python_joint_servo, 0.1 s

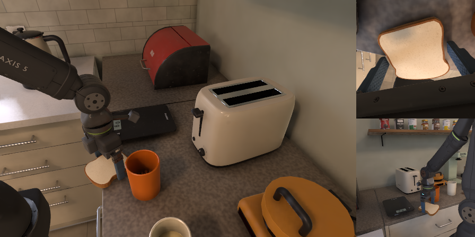R joints -16 7 127 0 46 -14, 297 78 16, 0 0 -100, 50 -87 0, 107. Camera 368 -362 471, 23 77 -59, 96 -28 1
arm.servo_j([-0.277, 0.126, 2.220, -0.003, 0.795, -0.241])
arm.gripper.move(0.107)

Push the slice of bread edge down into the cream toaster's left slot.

arm.servo_j([-0.299, 0.100, 2.237, -0.037, 0.785, -0.195])
